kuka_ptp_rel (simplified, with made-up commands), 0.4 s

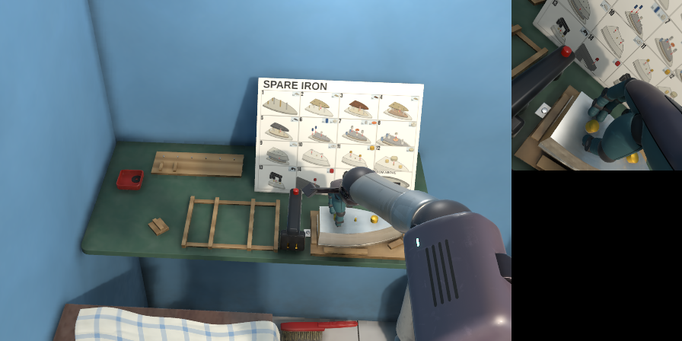R joints 23 5 -4 116 -17 24 25, 452 -207 921, -1 0 -100, 78 -63 -1, 26, tips 15 26 124, 24 67 125, 7 67 125, -10 40 66, -21 39 60. Torso joints 545. Base. Camera -202 623 2014, 56 -48 -67, -66 -75 0

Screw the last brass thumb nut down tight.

PTP_REL {A1 26.14, A2 2.57, A3 20.48, A4 -2.13, A5 32.46, A6 4.90, A7 -52.62}
GRIP(26.4)
